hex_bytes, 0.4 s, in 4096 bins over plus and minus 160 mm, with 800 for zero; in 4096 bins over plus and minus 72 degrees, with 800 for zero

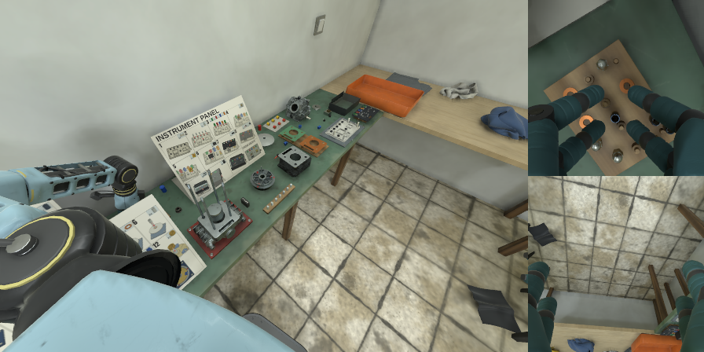R 482 326 58, 17 94 29, -85 0 52, 112, tips 19 -66 131, 19 66 131, -19 66 131, -19 -66 131. L -473 619 361, -28 96 -8, -29 0 96, 19, tips 19 18 131, 19 -18 131, -19 -18 131, -19 18 131. Base. Head 31 49. Camera 1463, 0 75 66, 100 0 0

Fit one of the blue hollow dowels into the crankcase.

8008008008008008000008008008008008008008008008008008008007D67FE8907FD801810D24800800800800800800800800800800800800800800800800800
